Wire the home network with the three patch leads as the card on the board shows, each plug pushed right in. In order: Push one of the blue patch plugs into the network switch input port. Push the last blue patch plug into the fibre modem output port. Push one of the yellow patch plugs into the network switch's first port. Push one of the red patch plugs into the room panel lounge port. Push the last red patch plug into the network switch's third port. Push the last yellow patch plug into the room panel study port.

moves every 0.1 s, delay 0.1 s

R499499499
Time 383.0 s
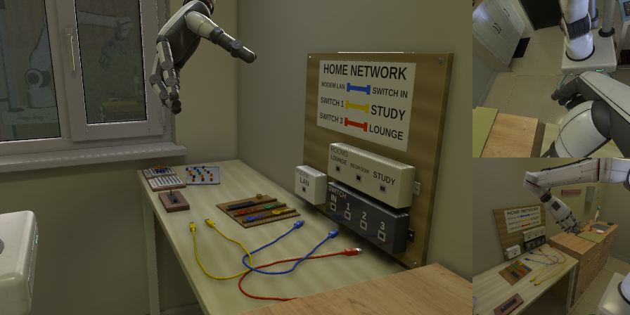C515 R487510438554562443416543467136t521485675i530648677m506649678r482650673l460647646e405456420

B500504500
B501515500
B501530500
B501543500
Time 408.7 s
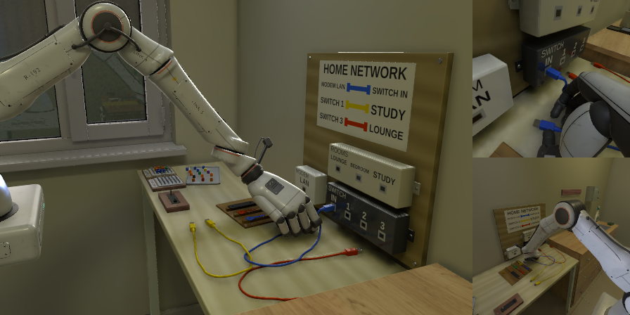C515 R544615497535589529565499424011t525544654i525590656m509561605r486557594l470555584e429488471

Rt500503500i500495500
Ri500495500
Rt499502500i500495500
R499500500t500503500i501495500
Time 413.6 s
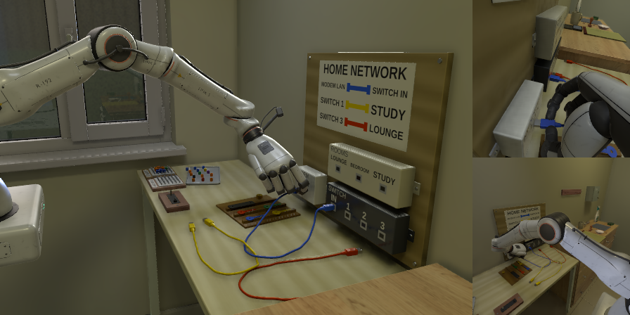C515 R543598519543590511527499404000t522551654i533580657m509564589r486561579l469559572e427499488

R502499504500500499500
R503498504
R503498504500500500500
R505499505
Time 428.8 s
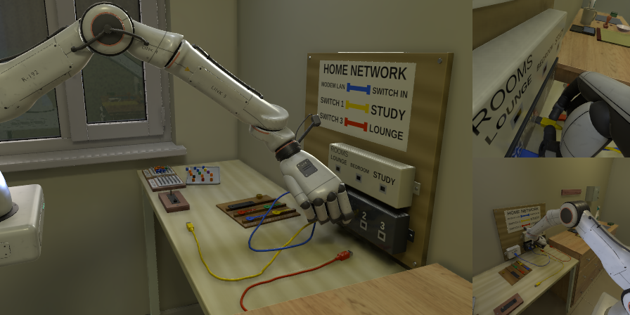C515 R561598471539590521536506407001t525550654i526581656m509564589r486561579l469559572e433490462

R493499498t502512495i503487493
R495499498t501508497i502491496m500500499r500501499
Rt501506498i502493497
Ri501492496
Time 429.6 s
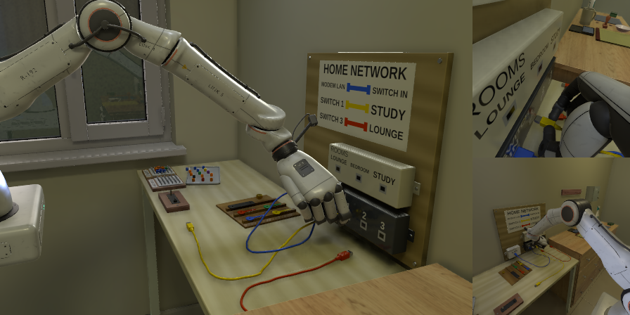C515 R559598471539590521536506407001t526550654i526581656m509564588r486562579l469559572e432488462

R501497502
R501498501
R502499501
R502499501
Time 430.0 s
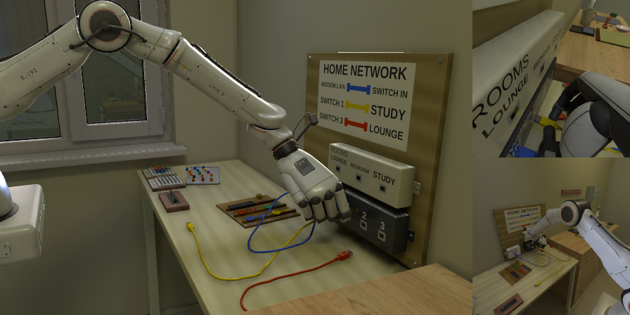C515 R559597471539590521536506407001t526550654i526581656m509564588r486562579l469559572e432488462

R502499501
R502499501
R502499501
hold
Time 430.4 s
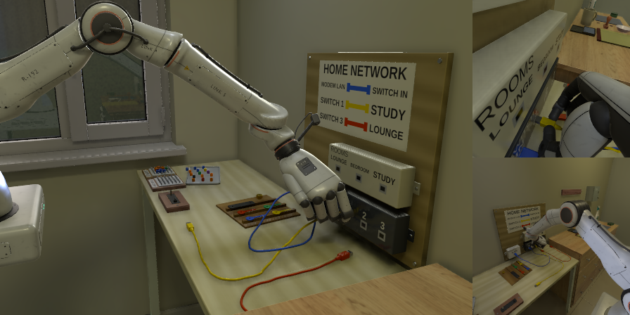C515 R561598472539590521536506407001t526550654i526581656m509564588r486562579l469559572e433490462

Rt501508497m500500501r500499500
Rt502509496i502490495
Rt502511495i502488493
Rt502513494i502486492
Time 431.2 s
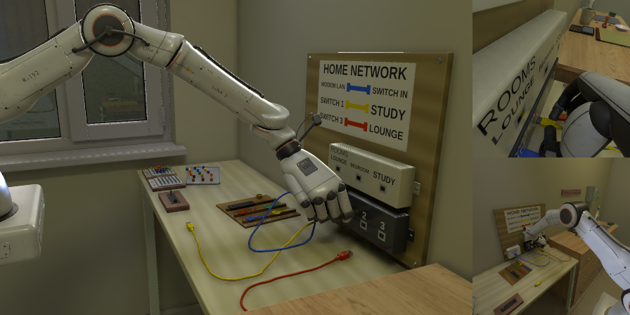C515 R561598472539590520534506406001t524550654i526581656m509564589r486561579l469559572e434491463

R507498504500502500500
R508499505
R507500504500501500500
R506499504
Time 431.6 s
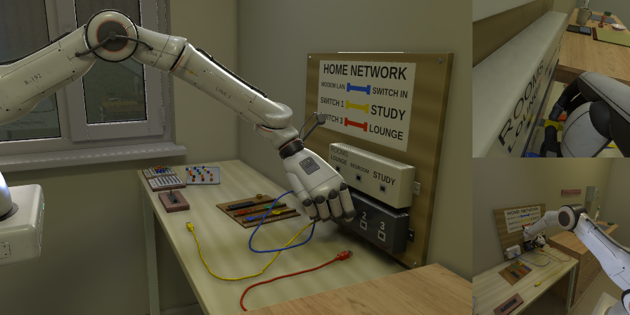C515 R563598473540590518531506405001t523550654i526581656m509564589r486561579l469559572e435493464

R507499504
R505499504500500500500t506515494
R504499503
hold
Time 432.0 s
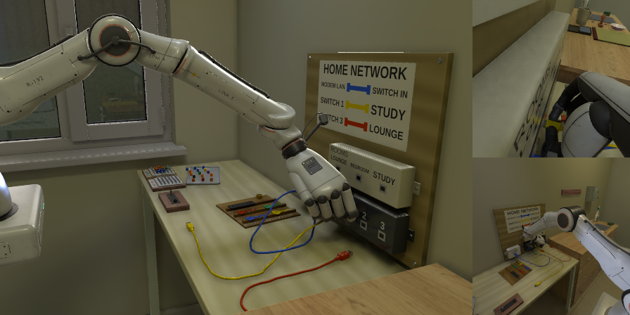C515 R565598473541590518529506405001t522551654i526581656m509564589r486561579l469559572e436495464

Rt507516493
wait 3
R502498503
hold
R502497503t508515493
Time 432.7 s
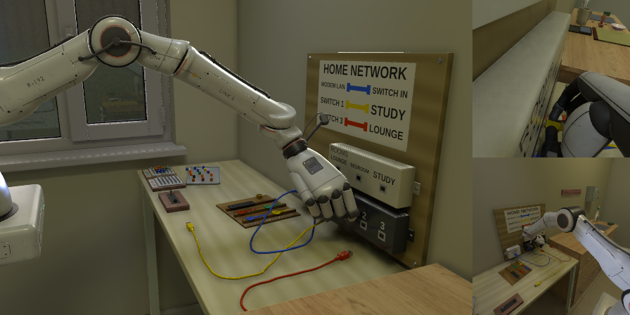C515 R565598473541590518530506405001t522551654i526581657m509564589r486561579l469559572e436496464

R503498503
R504498503
R504498504
hold
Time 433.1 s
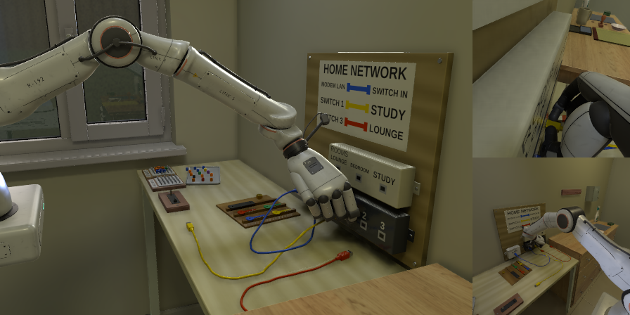C515 R566598473541590518530506405001t523551654i526581656m509564589r486561579l469559572e437496465

R504499504
hold
Rt503516493
R503498503
R502498502500498500500
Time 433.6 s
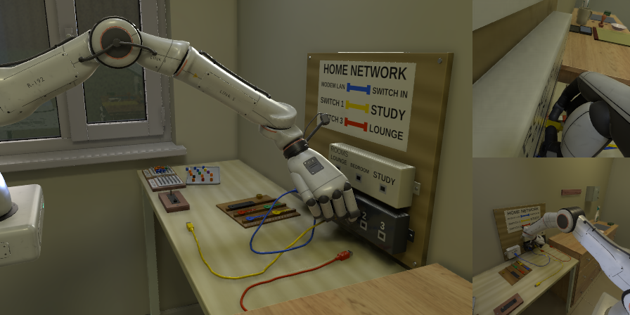C515 R566598473541590518530506405001t523551654i526581656m509564589r486561579l469559572e437496465

R500499502500496500500
R498499501500495500500
R497498501500495500500
R497499501
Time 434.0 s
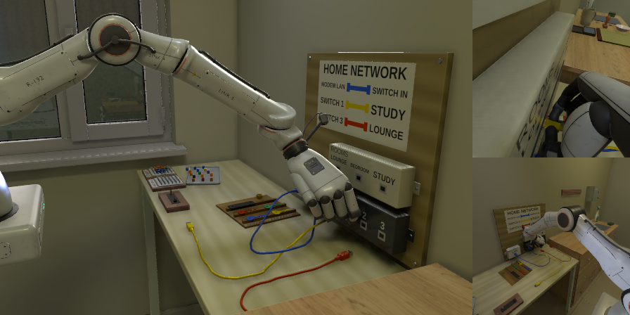C515 R566598473540589520534506406001t522551654i526581657m509564589r486561579l469559572e436494464

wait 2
R498498501t502508497i502491496
Rt499500500i500499500
R497497501t500499500i500501500
R497496500t500498500i500502500
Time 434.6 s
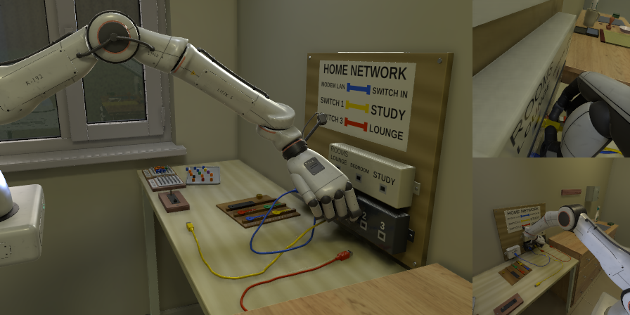C515 R565598473540590521536506407001t523550655i526582657m509564589r486561579l469559572e436493463

R493492498t500498499i500502499
R489488495t500497500i500502499
R487487487500498499500t501493500i499507499m500498506r500498505l501498505
R488489479499495498500m500497510l500498504
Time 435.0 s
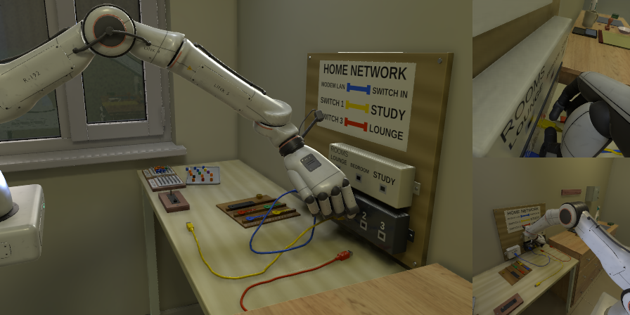C515 R563595473540589521536506407006t523548654i525585657m509564589r486561579l469559572e433490463

R491495471498492498500m500498511r500496506l501498508
R493501466498489497500m500500509r500498507l501499504
R495510464498488497500r500499506
R497517468499487498500m500500503r500501505l500500502
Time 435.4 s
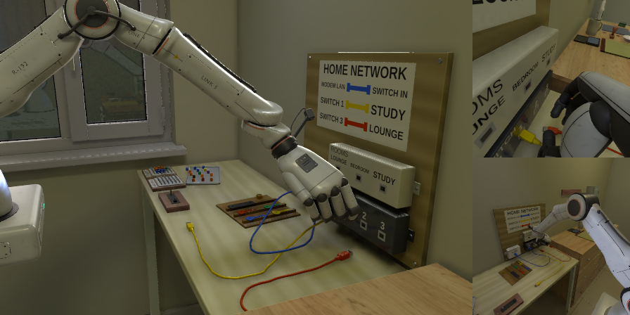C515 R559593461540589523547502412013t524542654i525591656m509561602r486557587l469556580e429481455

R498524477499487499500m499500502r500500503
R499527484499488500500r500500503l500500502
R499527493500490501500l501500502
R499523498500492501500l501500502
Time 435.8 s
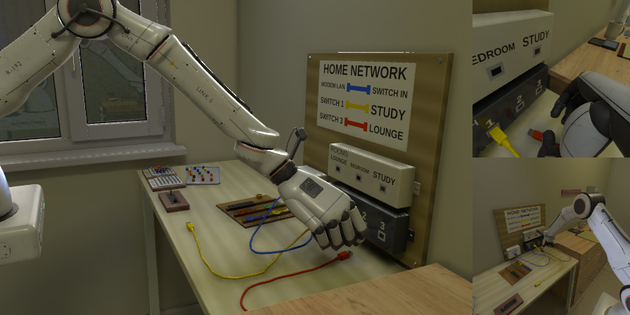C515 R558602451536589529563499423014t524541654i525591656m509561605r486557593l469556582e431483448

R499513500500495500500
Rl500499501
Rl500499501
R499499500
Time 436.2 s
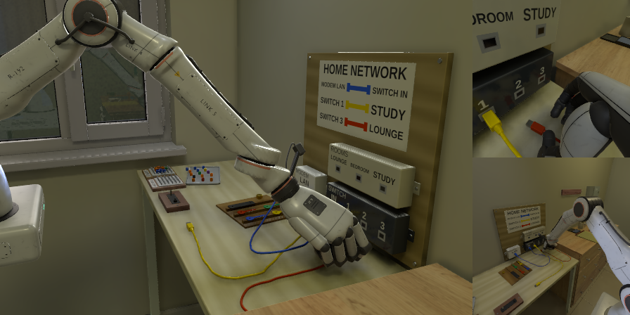C515 R558609450533589532570500428014t524542654i525592656m508561605r486557594l470556584e434486446

hold
R500500501
R504502504499502500500
R507505507499504500500
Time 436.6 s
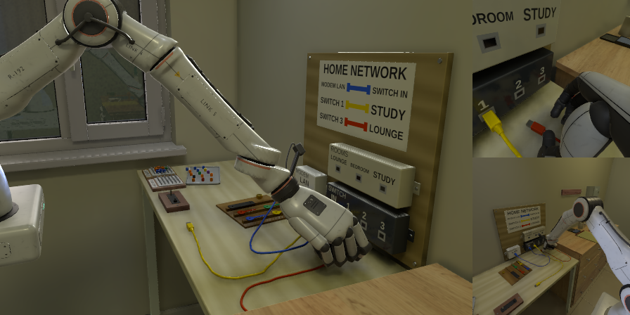C515 R558609451533589532569500428014t524541654i525592656m508561605r486557594l469555584e434486446

R508508508500504500500
R505510506500503500500
R503511503500502500500
R501510501
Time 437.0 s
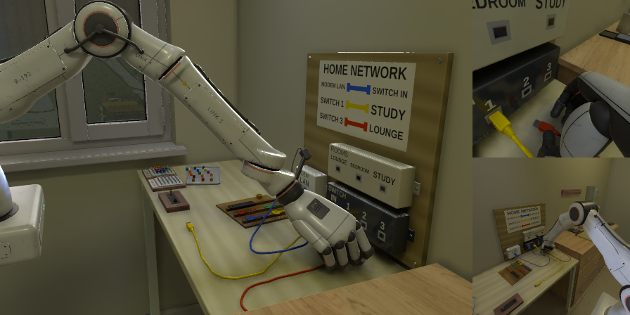C515 R562614454534589529565500424014t524542654i525592656m508561605r486557594l470555584e437491449

R500506500
hold
Rt501501501i500500501
Rt501501500i500499500
Rt500504499i500497499m500500497r500501497l501501498
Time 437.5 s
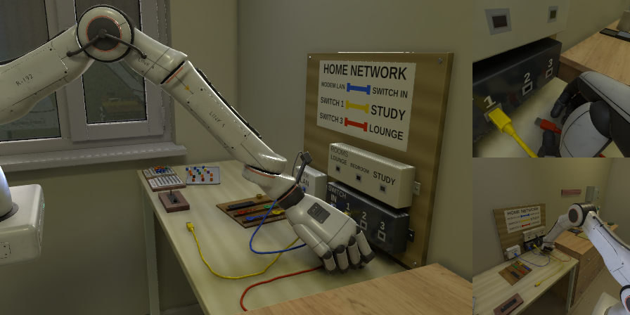C515 R562615454534589529565500424013t525542654i525591656m508561605r486557594l470555584e438493449

Rt501507498i501493498m501500495r500500496l501501496
Rt500509497i501491497r500500496
Rt500508498i501492498m500500495r500500496l501501496
R499499500t500506499i501495499m500500496r500500496l501501497
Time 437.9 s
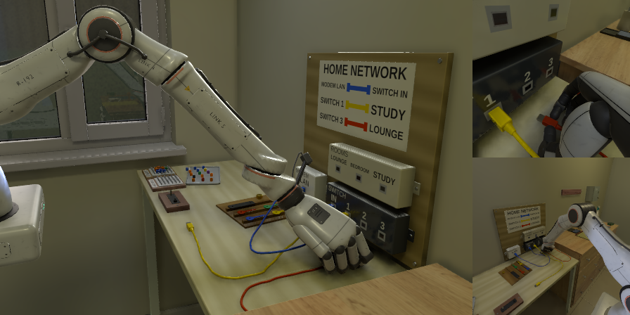C515 R562616454534589529565500424002t525550652i526584654m509561600r486557589l470556580e438493449

Rt500502500i500498500m500500496r500500496l500501497
Rt500501500i500499500m500500496r499501496l500501497
Rt500501500i500498500m500500496r499501496l500501497
Rm500500496r500501496l500501497
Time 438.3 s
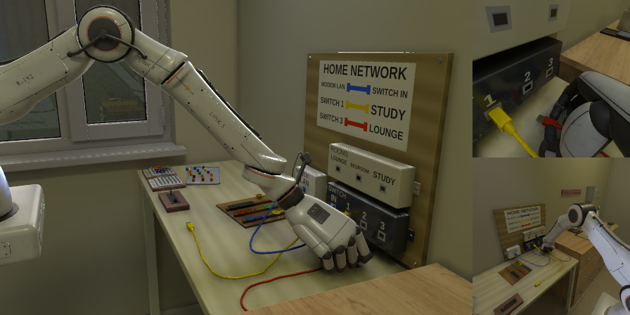C515 R562616454534589529565500424001t525550652i526583654m509561594r486558584l470558576e438493449

Rt500502500m500501497r500501497l500501497
Rt500504500i500497500m500502498r500502498
Rt500505499i500496499m500502498r499502498
Rt501506498i501495498
Rt501506498i501494497r499502499
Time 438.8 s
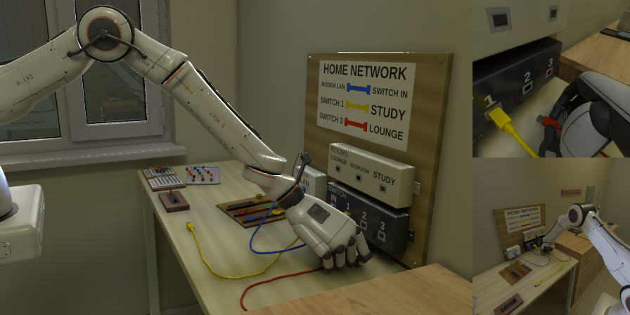C515 R562616454534589529565500424001t525551653i526583655m509564589r486560580l469559573e438493449

Rt501507497i501493497
hold
R499499500t501509496i502491496
R499494500t502513495i503487494
R499487500t501512495i502488494
R497475497t501509497i501491496m500501499r500501499l500500499
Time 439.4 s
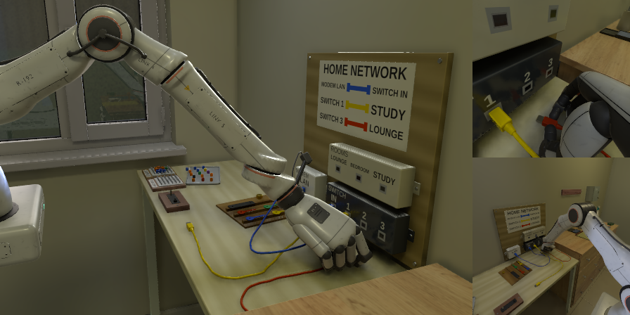C515 R562615454534589529565500424000t525551653i526582655m509564589r485561580l469559572e438492449

R492464495500501499500t501506498i500494497
R486455495i501493497
R480453497499501500500l501500500
R473455502499502500500t502509497i502491496m500499501
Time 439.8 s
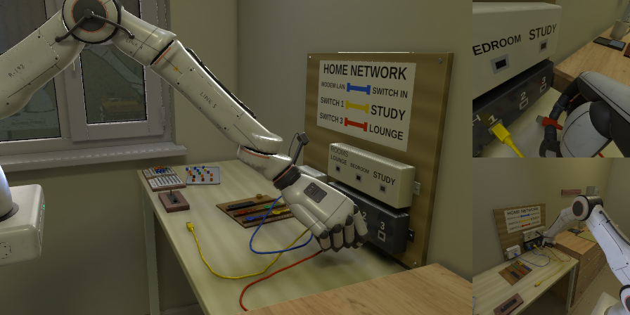C515 R559601452536589529564499423001t525551653i526583656m509565588r485562579l468559572e431482448

R467459510t502510496i502490495
R463464517500501501500t502512495i502488494
R461469521500501502500t502513494i502487493
R460474524501501502500t502515493i503485492
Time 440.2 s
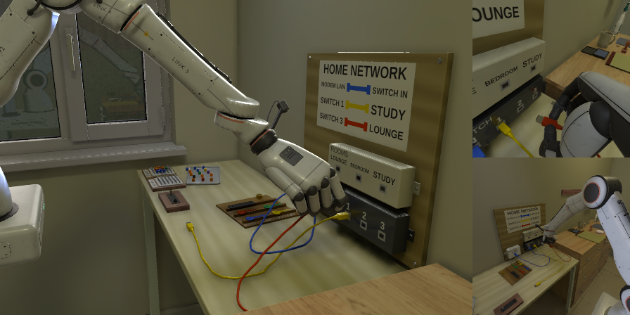C515 R546583456537589527562498421000t525551654i526583656m509564589r485562579l469560572e416468449

R459475526501501502500
R458476527t502516493
R458477528i503484492
R458479528501500501500
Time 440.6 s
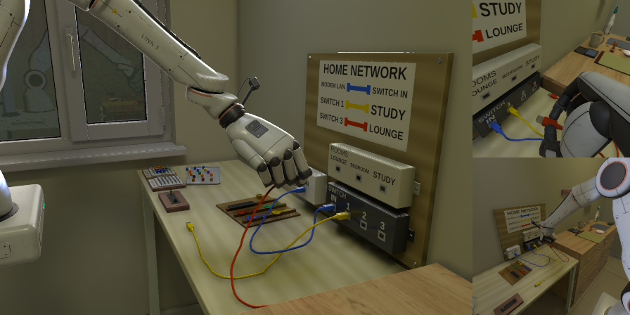C515 R529572467537589527560499420000t525552654i526583656m509564589r485562579l469560572e400458451

R458480528
R458482528501500502500
R457485530
R457489531502500502500
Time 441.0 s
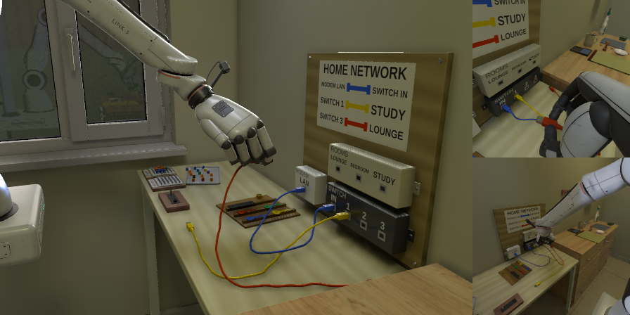C515 R511563479538589527559500419000t524552654i526582656m509564589r485562579l469560572e384452451

R457492532502500503500
R458496532
R459498531501499503500
R464499528502499503500
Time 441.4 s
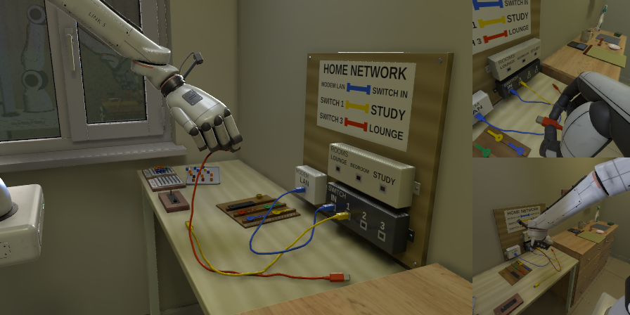C515 R492559493536589528558502419000t524552654i526582656m509564589r485562579l469560572e374450450

R471500524502500503500
R482502518501500503500
R491503512500501503500
R497502506
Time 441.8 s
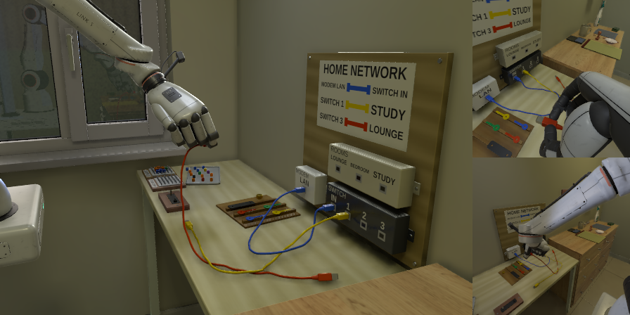C515 R480560503534589529558505419000t524552654i526582656m509564589r485562579l469560572e370450449

Rt503512495i503488493m500501499
Rt502507497i501492496r500500499
Rt502506498i501493496
hold
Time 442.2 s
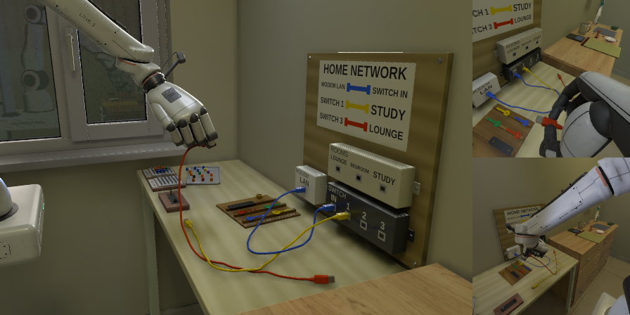C515 R479560505533590529557506418001t525552654i526582656m509565588r486562579l469560572e371450450

hold
hold
R500500499
hold
hold
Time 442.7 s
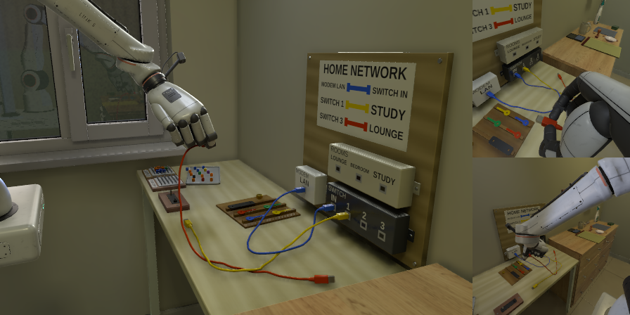C515 R479560505533590529557506418001t525551654i526582656m509565588r486562579l469559572e371450450

hold
R507500496500501500500
R516501492
R528503488499502501500
R537503484499504500500t502508497i502492496m500499501r500500501
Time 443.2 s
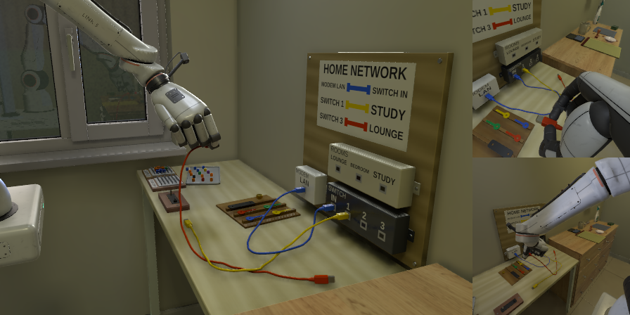C515 R483561504533590529557506418001t525551654i526582656m509565588r486562579l469559572e373450451

R543504482498505500500
R547505481498504499500t502509496i502491495
R549506481499504499500t502511495i501489494
R549506482499504498500t502513494i502487493
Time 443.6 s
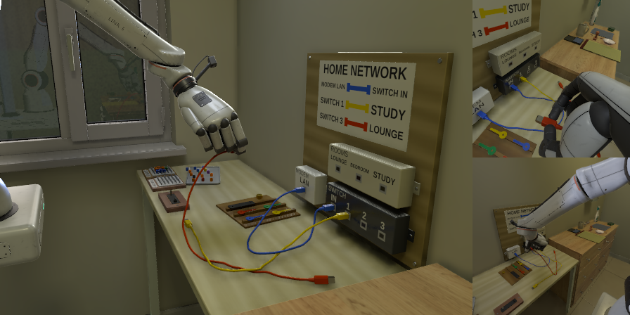C515 R501563496533591525552505415000t525551654i526582656m509564589r486561580l469559572e385453457

R550507484499505498500t503514494i503486493
R550508486499504498500t503516493i503485492
R551508486499504498500
R550508487499504497500i502484491
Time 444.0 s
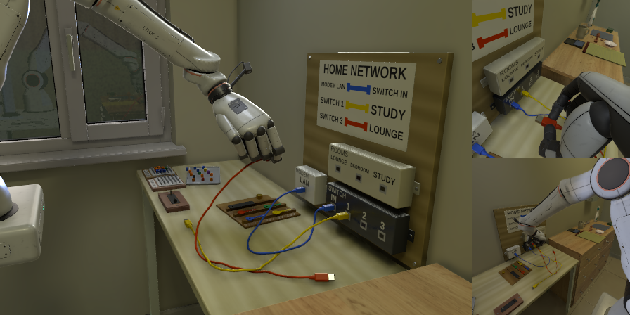C515 R523567489535591522547503412000t526552654i527582656m509564589r486562580l469559572e400460461

R548509489499504497500
R545509490499503497500
R537506492500502497500
R527504494500502497500
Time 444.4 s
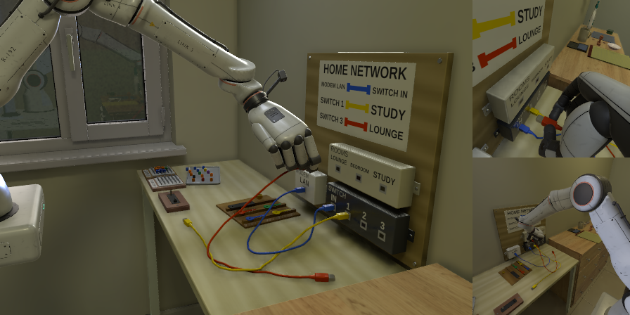C515 R544571484537591519542501409000t526551654i526582656m509564589r486562580l469559572e416471464

R513501496
hold
Rt502514493i503486492r500500499
Rt502510496i502490495m500501499
